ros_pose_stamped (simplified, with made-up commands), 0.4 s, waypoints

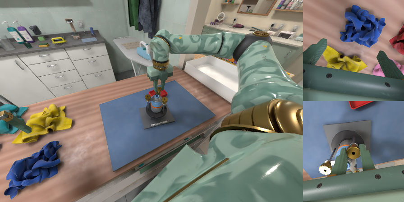R 426 -345 181, 0 0 -100, -28 -96 0, 27. L 525 222 207, 0 0 -100, 0 100 0, 110. Base. Head -40 46. Camera 133 -52 513, 54 -44 -72, -64 -77 0
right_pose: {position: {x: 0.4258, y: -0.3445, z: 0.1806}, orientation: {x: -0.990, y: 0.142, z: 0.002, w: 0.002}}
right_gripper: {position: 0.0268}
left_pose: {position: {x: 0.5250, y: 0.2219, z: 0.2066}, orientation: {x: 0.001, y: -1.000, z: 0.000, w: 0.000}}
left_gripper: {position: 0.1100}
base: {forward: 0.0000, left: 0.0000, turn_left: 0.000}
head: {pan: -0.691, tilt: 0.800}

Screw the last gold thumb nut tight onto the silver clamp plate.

right_pose: {position: {x: 0.4258, y: -0.3445, z: 0.1806}, orientation: {x: -0.829, y: 0.559, z: 0.002, w: -0.002}}
right_gripper: {position: 0.0002}
left_pose: {position: {x: 0.5258, y: 0.2224, z: 0.2060}, orientation: {x: 0.001, y: -1.000, z: 0.000, w: 0.000}}
base: {forward: 0.0003, left: -0.0001, turn_left: 0.001}
